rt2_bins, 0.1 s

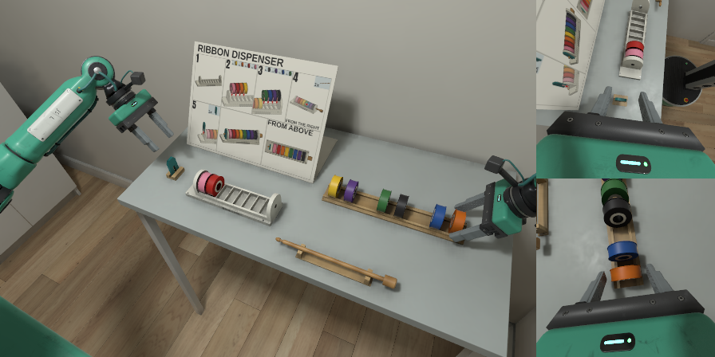R 717 -382 39, 0 57 -82, 100 1 1, 74. L 613 341 133, 0 -60 -80, -100 0 0, 50. Base. Camera 150 -261 695, 58 37 -73, 45 -89 -9

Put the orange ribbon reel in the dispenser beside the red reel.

0 128 128 128 128 128 128 150 128 128 128 128 128 128 138 128 128 128
